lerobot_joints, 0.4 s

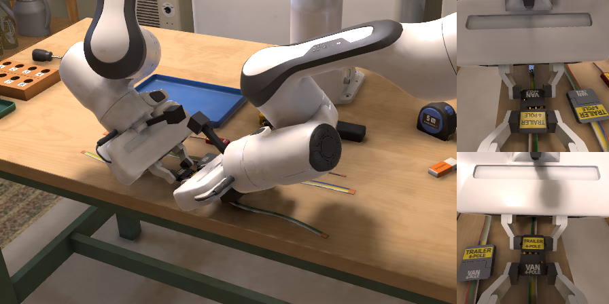R joints -55 38 36 129 34 48 36, 516 -393 39, -4 78 -62, 100 5 -1, 32. L joints 30 81 47 64 49 8 68, 514 -352 36, 1 -87 -49, -100 -1 0, 32. Camera 1194 218 637, -68 -50 -53, -57 82 -4
{"right_j1.pos": -55.5, "right_j2.pos": 38.3, "right_j3.pos": 35.6, "right_j4.pos": 129.4, "right_j5.pos": 33.8, "right_j6.pos": 48.2, "right_j7.pos": 36.4, "right_grip.pos": 40, "left_j1.pos": 30.2, "left_j2.pos": 80.6, "left_j3.pos": 47.4, "left_j4.pos": 63.6, "left_j5.pos": 49.1, "left_j6.pos": 7.7, "left_j7.pos": 68.0, "left_grip.pos": 41}

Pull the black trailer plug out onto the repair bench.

{"right_j1.pos": -55.8, "right_j2.pos": 37.9, "right_j3.pos": 34.8, "right_j4.pos": 128.7, "right_j5.pos": 33.0, "right_j6.pos": 48.3, "right_j7.pos": 36.6, "right_grip.pos": 0, "left_j1.pos": 28.0, "left_j2.pos": 80.2, "left_j3.pos": 49.5, "left_j4.pos": 66.7, "left_j5.pos": 50.6, "left_j6.pos": 5.0, "left_j7.pos": 65.5, "left_grip.pos": 28}
